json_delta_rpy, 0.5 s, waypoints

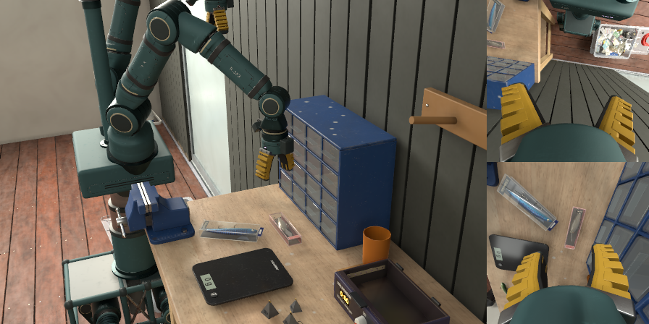R 388 -551 195, 0 0 -100, 93 36 0, 62. L 386 -72 490, 0 0 -100, 0 100 0, 87. Camera -93 -1749 823, 28 86 -42, 94 -33 -4

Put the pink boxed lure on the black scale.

{"right": {"position": {"x": 21.7, "y": -29.8, "z": -156.2}, "rotation": {"roll": -0.1, "pitch": -0.2, "yaw": -21.0}, "grip": 0.70}, "left": {"position": {"x": 0.2, "y": 0.0, "z": -0.1}}}
